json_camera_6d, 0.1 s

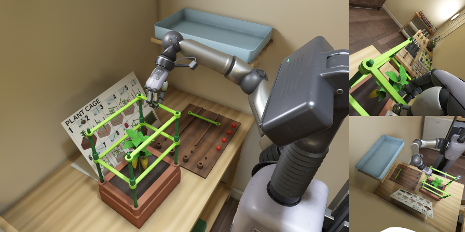R -54 -41 865, -2 80 60, -58 48 -66, 9, tips 13 28 104, 19 50 106, 4 50 105, -8 29 53. Base. Camera 1657, 1 -76 -65
{"arm": {"position": [-0.054, -0.041, 0.865], "rotation": [0.818, 0.359, -0.450, -0.575, 0.480, -0.663], "gripper": 0.009, "thumb": [0.013, 0.028, 0.104], "index": [0.019, 0.050, 0.106], "middle": [0.004, 0.050, 0.105], "ring": [-0.008, 0.029, 0.053]}, "base": [0.000, 0.000, 0.000]}

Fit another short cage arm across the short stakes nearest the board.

{"arm": {"position": [-0.054, -0.043, 0.863], "rotation": [0.818, 0.359, -0.450, -0.575, 0.480, -0.662], "gripper": 0.014, "thumb": [0.013, 0.026, 0.104], "index": [0.019, 0.052, 0.106], "middle": [0.004, 0.053, 0.105], "ring": [-0.008, 0.029, 0.053]}, "base": [0.000, 0.000, 0.000]}
